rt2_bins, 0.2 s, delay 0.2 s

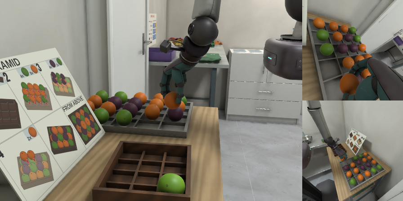R 415 -13 955, 0 0 -100, 65 -76 0, 47, tips 15 16 124, 24 78 125, 6 78 125, -10 42 56, -22 42 51. Base. Camera 306 929 1205, 18 -95 -27, -98 -19 1

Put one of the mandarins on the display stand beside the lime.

0 125 152 127 131 131 128 170 128 128 128 128 128 128 128 128 128 128 128 128 128 128 128 128 128 128
